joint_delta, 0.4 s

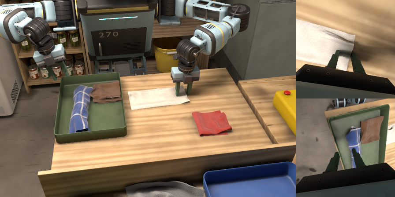R joints 143 66 -103 124 109 -81 56, 416 -256 133, 1 23 -97, 0 97 23, 40. L joints 122 55 -100 118 89 -80 65, 451 244 13, 0 -5 -100, -5 100 -5, 38. Torso joints 370. Base. Camera 1494 -39 832, -78 10 -62, 14 99 -1

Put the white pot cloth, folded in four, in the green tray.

L498499500501500504502495 B500500500
